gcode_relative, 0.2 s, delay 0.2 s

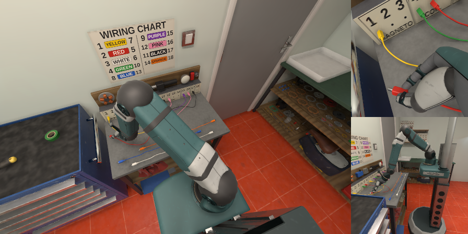R 527 374 71, 11 82 -57, 75 -45 -50, 0, tips 16 36 124, 17 57 125, 6 44 64. Base. Camera 10 150 828, 57 -19 -80, -32 -95 0

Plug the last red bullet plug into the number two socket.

G91 G1 X34.5 Y-6.4 Z1.2 A5.2 B8.1 C-13.3 S0.0
